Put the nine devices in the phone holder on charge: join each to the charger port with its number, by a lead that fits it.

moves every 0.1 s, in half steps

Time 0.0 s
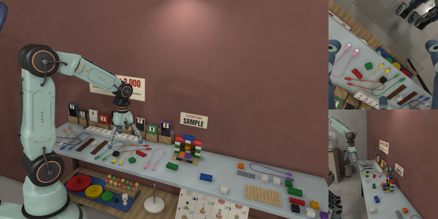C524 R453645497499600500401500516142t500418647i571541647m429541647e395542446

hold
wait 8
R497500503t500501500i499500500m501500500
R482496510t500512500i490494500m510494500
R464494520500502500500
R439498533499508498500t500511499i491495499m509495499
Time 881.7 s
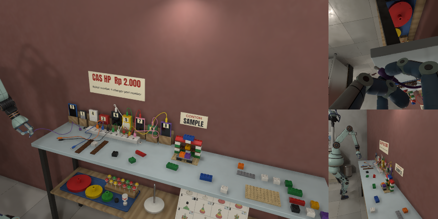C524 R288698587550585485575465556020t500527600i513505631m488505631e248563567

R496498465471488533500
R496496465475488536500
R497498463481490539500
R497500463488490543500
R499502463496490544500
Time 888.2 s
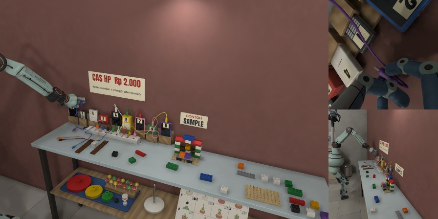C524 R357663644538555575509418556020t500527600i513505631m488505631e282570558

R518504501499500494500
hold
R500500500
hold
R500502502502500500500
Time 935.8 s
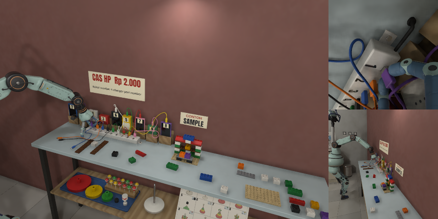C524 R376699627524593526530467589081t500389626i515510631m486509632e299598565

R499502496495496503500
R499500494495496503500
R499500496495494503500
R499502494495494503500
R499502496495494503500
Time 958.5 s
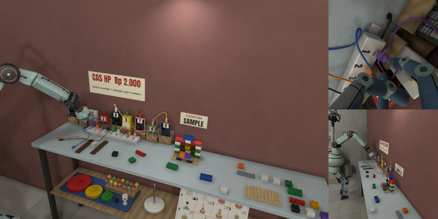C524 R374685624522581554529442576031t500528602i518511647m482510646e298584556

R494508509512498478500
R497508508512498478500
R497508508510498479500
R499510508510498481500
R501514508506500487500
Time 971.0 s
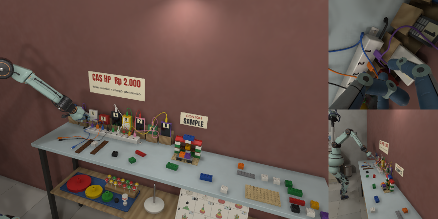C524 R368680617524574563527433569026t500528602i515508646m485509647e295576550

R481492480
hold
hold
hold
R488494486497504504500t500489514i491495488m509495488
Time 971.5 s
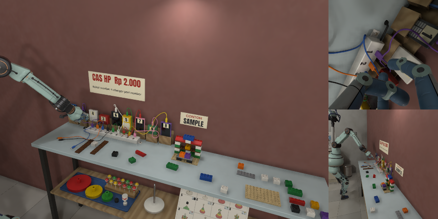C524 R366680615524574562527433569025t500528603i515508646m485509646e293574549

R477488469495510507500t500463527i501501486m498501488
R462488463489522514500t500456528
R453494467482530521500m493504494
R454498475482532523500t500481507
R461500481482532521500i502501500
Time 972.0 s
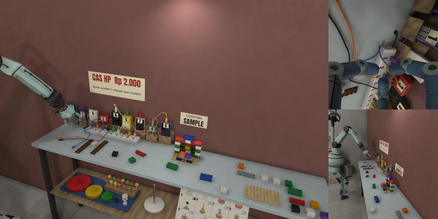C524 R356678606525585547552447567019t500483633i515509632m484509632e284565547

R466502486482530519500t500497500
R465504490484530519500
R465504490484530519500
R463506489482532521500
R461510491479536525500
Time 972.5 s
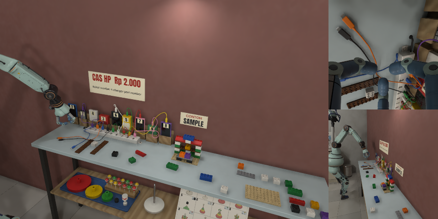C524 R346679602519594527578469555021t500481633i516509632m484509632e279563549

R457514492479538527500
R457516490477540524500
R455520492477540524500
R458530494479536525500
R460538495482534523500
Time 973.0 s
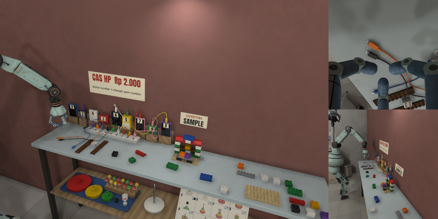C524 R334685600502600503596497527021t500481633i516509633m484509632e279566555

R472540497489524516500
R486534499495510507500
R494520499497504504500
hold
hold
hold
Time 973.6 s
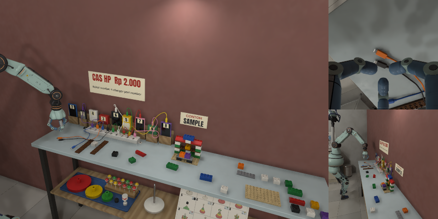C524 R331691599496600499598504519021t500481633i516509633m484509632e281571559

R496516499504498489500
R492532499506496477500
R490538498505496472500
R492536499505496472500
R496532499506498481500
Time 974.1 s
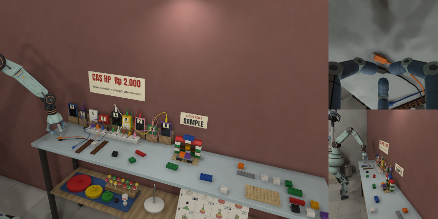C524 R330698599515599503597485521021t500481633i516509633m484509632e278569560

R496526501504498491500
R498524500
R500518500
R500510500
hold
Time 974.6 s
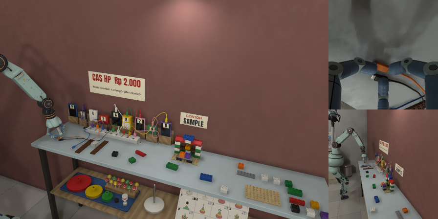C524 R329704599519598505596481522021t500481633i516509633m484509632e279572562

R500500500
hold
hold
R498504500498502500500
R498508500
R498510500
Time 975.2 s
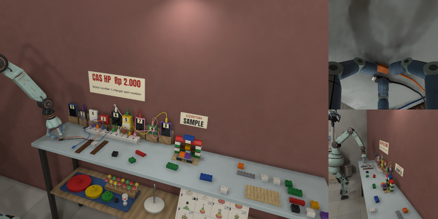C524 R329705599519598504596481521021t500481633i516509633m484509632e279572563

R500510500
hold
hold
R500502500
hold
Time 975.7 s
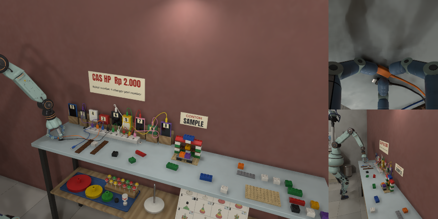C524 R329706599519598504596481521021t500481632i516509633m484509632e279573563

hold
Rt500499501
hold
hold
hold
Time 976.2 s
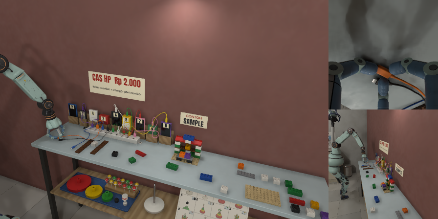C524 R329706599519598504596481521021t500481632i516509633m484509632e279573563

R496502499
R490502500500502500500
R484502499t500499502
R480500496500504502500
R480500496499504508500t500501500
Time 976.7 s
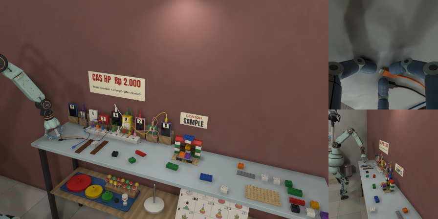C524 R325706598518598503596482519022t500480634i516509633m484509632e278572563

R482502497497504514500t500501499
R486504497496506520500
R492504499496504520500
R496502501498502512500
hold
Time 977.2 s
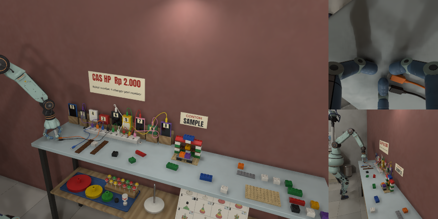C524 R322707598505600500599495516021t500481633i516509633m484509632e280574563

R500500500
hold
hold
R502496498501492494500
R503494496504484489500
R501492496505482487500
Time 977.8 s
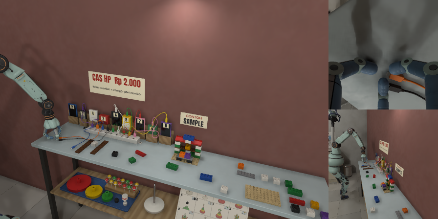C524 R322706597509600502597491522021t500481633i516509633m484509632e279572563

R503494494503484484500
R512494488504496478500
R521496484507508473500
R527498489506508481500
R529502497504502491500
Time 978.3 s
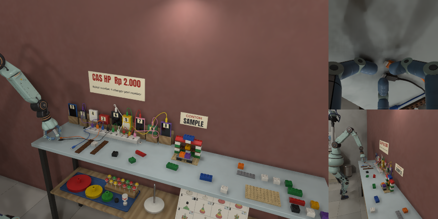C524 R327705595527596507593473524021t500481633i516509633m484509632e276570561

R532502502
R531500506
R530500502
R529500495
R527498487
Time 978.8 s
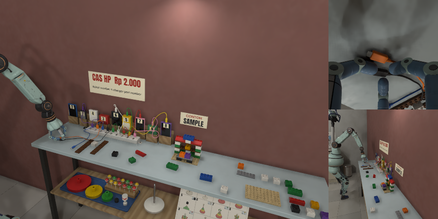C524 R335705595528596507593471524021t500481633i516509633m484509632e280572561

R524498482
R514492488497502504500
R500486502496500511500
R479488514494500521500
R463494522493500527500
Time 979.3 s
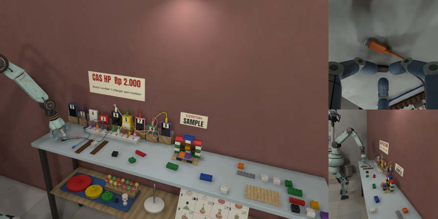C524 R336703594520598505595479524021t500481633i516509633m484509632e282572560

R458504527495500530500
R462510528495500528500
R478510518497500518500
hold
R500500500500500502500
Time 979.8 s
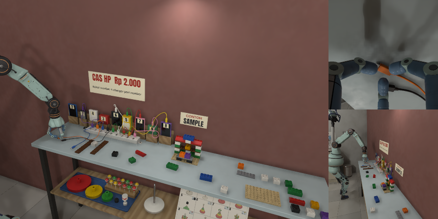C524 R328704599502600500597498524021t500481633i516509633m484509632e283575563

hold
hold
R502506500500496498500
R504510501500492498500
R502512502500492498500
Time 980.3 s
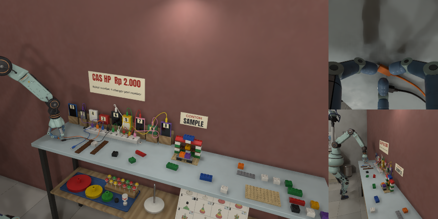C524 R329705599502600500596498527021t500481633i516509633m484509632e284576563

R502510502
R500508500
Rt500499501
hold
Rt500498502
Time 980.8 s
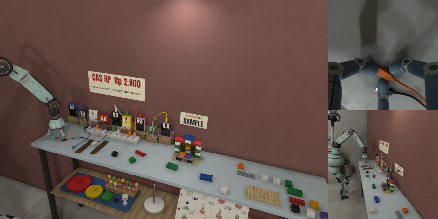C524 R329707599503600501596497529021t500482631i516509633m484509632e284577563

hold
R502504498499500506500
R502506500498500510500
R500506500499500508500t500498502
hold
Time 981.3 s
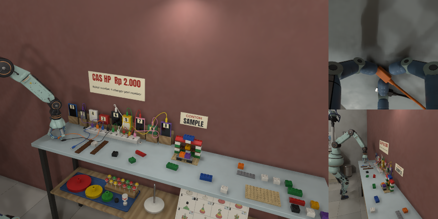C524 R329707599498600500596502529022t500481632i516509633m484509632e285578563

R500504500t500499502
Rt500499502m499500501
hold
Ri496498501m504497501
Ri493496496
Ri492496495
Rt500500501i493496494m502499500
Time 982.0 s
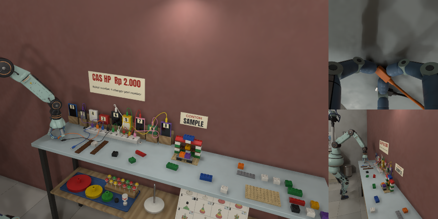C524 R329707599498600500596502529017t500480634i512507631m486508634e285578563

Ri493496494m501500500
Ri493496494
Ri493496494
Ri493497494
hold
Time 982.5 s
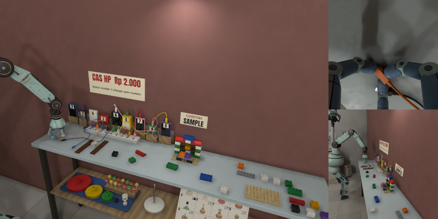C524 R329707599498600500596502529016t500480634i510505628m485508634e285578563

hold
hold
hold
hold
hold
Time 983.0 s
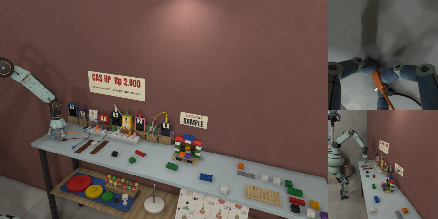C524 R329707599498600499596502529012t500479634i504503624m486508633e285578563

hold
R500504500500500502500t500502498i513507509m497502499
R500502500
Rm497503499
Rm497502500
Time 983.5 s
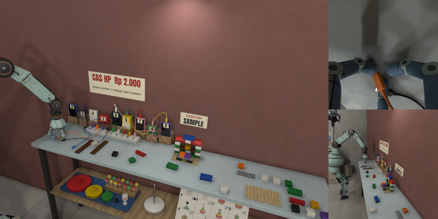C524 R329707599498600499596502529020t500481633i515509632m484509632e285578564

Rm498502500
hold
hold
Rm499500501
hold
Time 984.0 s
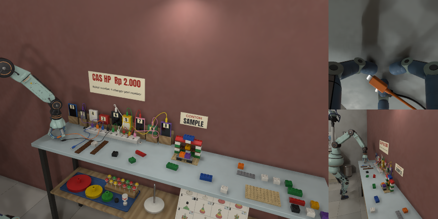C524 R329707599498600499596502529022t500481632i517510632m483510632e286578564

hold
hold
R499500504m500500501
R496498509
R497498518
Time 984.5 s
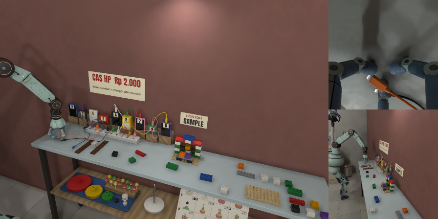C524 R329707600498600499596503529023t500481632i517510632m482510633e285579564

R496500522m501499500
R496500524
R495500526
R496500524
R496500522
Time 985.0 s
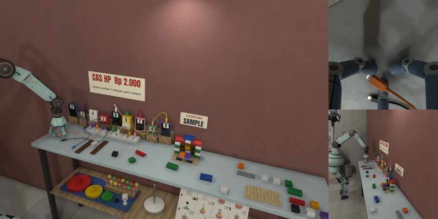C524 R327707606498600499596503529022t500481632i517510632m483510633e284581567

R499500516
R498500510
R499500506
R500500502
hold
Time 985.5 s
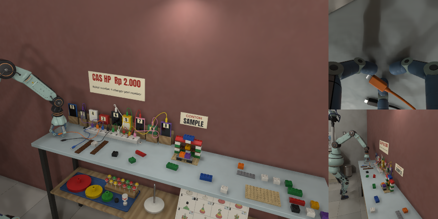C524 R327707609498600499596503529022t500481632i517510632m483509633e284581568

hold
R490500498
R480500496
R469500492
R463500493
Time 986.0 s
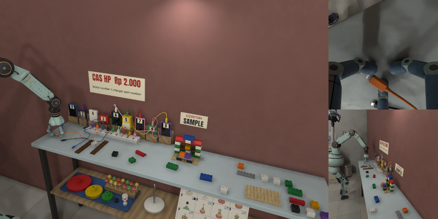C524 R322707608498600499596502529022t500481632i517510632m483509633e282580568

R461500493
R465500493
R476500496
hold
hold
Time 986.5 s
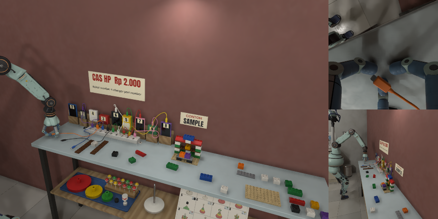C524 R316707607498600499596502529022t500481632i517510632m483509633e279576567

hold
hold
hold
hold
hold
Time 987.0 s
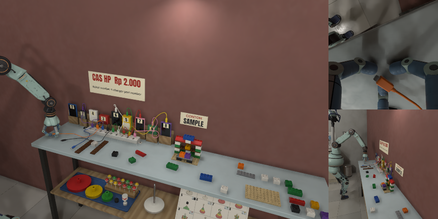C524 R316707607498600499596503529022t500481632i517510632m483509633e279577567

hold
hold
hold
hold
R469498490486500497500
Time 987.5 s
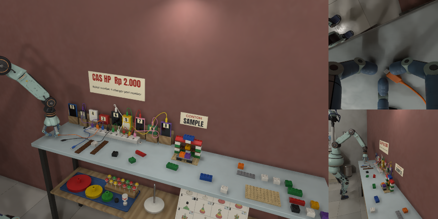C524 R315706606498600498596503528022t500481632i517510632m483509633e279577567

R444496482477500494500
R457496488483500495500
R483498495
hold
hold
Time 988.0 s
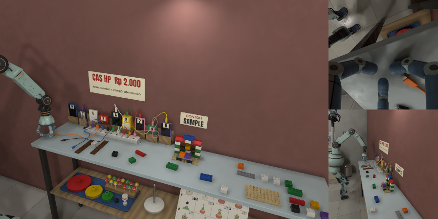C524 R308706604501599488596503528022t500481632i517510632m483509633e273575569

R515492505506508499500
R532484512513514498500
R542486514515518497500
R544494514515518497500
R536502513511510498500
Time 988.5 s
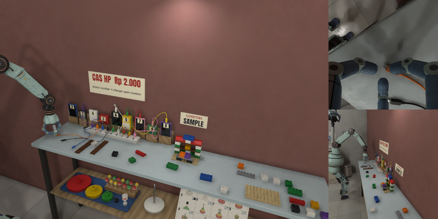C524 R317703607502600498599499515022t500481632i517510632m483509633e276574567

R527506509
R515504505
hold
hold
hold
R500506502502498500500
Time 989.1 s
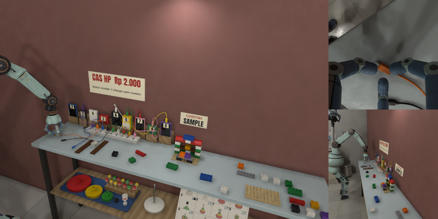C524 R320704608502600499599498515022t500481632i517510632m483509633e278576567

R502510502502494500500
R502512500
R500510500
hold
hold
